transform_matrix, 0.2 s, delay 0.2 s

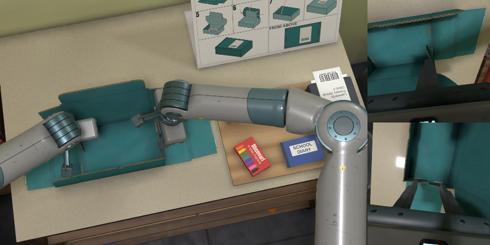R 648 -38 78, 7 17 -98, 100 1 7, 61. L 691 172 76, 28 0 -96, 1 100 0, 0. Base. Camera 255 -6 1324, 31 -7 -95, -22 -97 0
right matrix: -0.019 0.997 0.070 0.648 0.985 0.007 0.172 -0.038 0.171 0.072 -0.983 0.078; gripper: 0.061
left matrix: -0.959 0.011 0.283 0.691 0.011 1.000 -0.002 0.172 -0.283 0.002 -0.959 0.076; gripper: 0.000
base: 0.000 0.000 0.000

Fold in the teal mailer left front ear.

right matrix: 0.001 1.000 -0.003 0.647 0.985 -0.001 0.173 -0.036 0.173 -0.003 -0.985 0.065
left matrix: -0.986 0.021 0.166 0.646 -0.005 0.988 -0.156 0.196 -0.168 -0.154 -0.974 0.105
